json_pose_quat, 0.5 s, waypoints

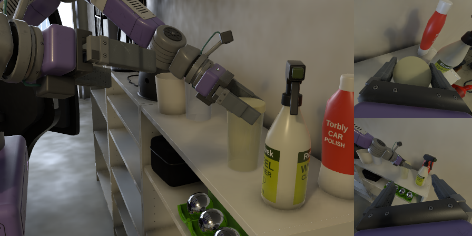R 317 -293 258, 90 35 -26, 42 -84 35, 94. L 612 -138 129, 69 -48 -54, -57 -82 0, 83. Camera 220 -812 358, 30 90 -31, 95 -32 0
{"right": {"position": [0.317, -0.293, 0.258], "rotation": [0.000, -0.741, -0.284, -0.608], "gripper": 0.094}, "left": {"position": [0.612, -0.138, 0.129], "rotation": [0.146, 0.836, -0.261, 0.459], "gripper": 0.083}}

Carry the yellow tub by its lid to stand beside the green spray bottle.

{"left": {"position": [0.612, -0.139, 0.126], "gripper": 0.094}}
